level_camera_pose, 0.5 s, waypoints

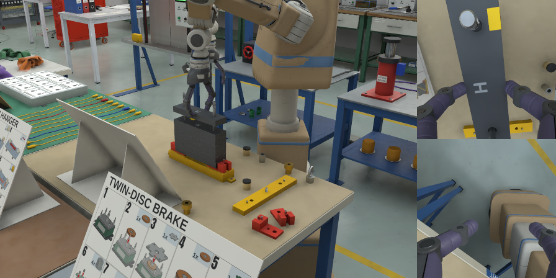R -2 565 1922, 0 100 0, 100 0 -6, 64, tips 0 -19 146, 0 62 147. L -33 502 1369, -2 100 1, 77 1 64, 43, tips 0 29 145, 0 -30 147. Base. Camera 1510, 0 40 91, 100 1 0
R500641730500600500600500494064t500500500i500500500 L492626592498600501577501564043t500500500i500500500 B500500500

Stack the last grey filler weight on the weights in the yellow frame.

R500641731t500500499 L492632592498600501577501564029t500470488i500545478
